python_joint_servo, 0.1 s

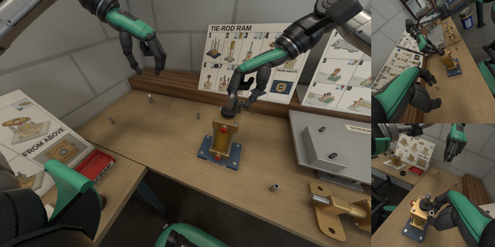R joints 93 22 -63 78 114 -90 -25, 470 20 1045, -34 1 -94, -1 100 1, 10, tips 15 34 125, 24 59 126, 6 59 125, -10 40 65, -22 39 59. L joints 132 77 -94 101 127 -87 -38, 437 290 1122, 1 0 -100, -35 94 -1, 40, tips 15 -20 125, 23 -74 125, 6 -75 126, -10 -41 66, -22 -39 60. Torso joints 207. Base. Head 24 36. Camera 154 36 1257, 63 33 -71, 40 -91 -7
right.servo_j([1.628, 0.387, -1.097, 1.357, 1.995, -1.575, -0.429])
right.gripper.move(0.010)
right.move_thumb(0.015, 0.034, 0.125)
right.move_index(0.024, 0.059, 0.126)
right.move_middle(0.006, 0.059, 0.125)
right.move_ring(-0.010, 0.040, 0.065)
right.move_little(-0.022, 0.039, 0.059)
left.servo_j([2.301, 1.350, -1.633, 1.768, 2.222, -1.510, -0.664])
left.gripper.move(0.040)
left.move_thumb(0.015, -0.020, 0.125)
left.move_index(0.023, -0.074, 0.125)
left.move_middle(0.006, -0.075, 0.126)
left.move_ring(-0.010, -0.041, 0.066)
left.move_little(-0.022, -0.039, 0.060)
torso.move(0.207)
base.move(0.000, 0.000, 0.000)
head.move(0.420, 0.630)

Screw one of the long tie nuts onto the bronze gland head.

right.servo_j([1.652, 0.350, -1.116, 1.292, 2.034, -1.631, -0.526])
right.gripper.move(0.000)
right.move_thumb(0.015, 0.039, 0.123)
right.move_index(0.023, 0.057, 0.124)
right.move_middle(0.006, 0.055, 0.124)
right.move_ring(-0.010, 0.040, 0.066)
right.move_little(-0.021, 0.039, 0.059)
left.servo_j([2.304, 1.349, -1.632, 1.770, 2.223, -1.511, -0.659])
left.move_thumb(0.015, -0.019, 0.125)
left.move_index(0.023, -0.074, 0.126)
left.move_little(-0.022, -0.039, 0.059)
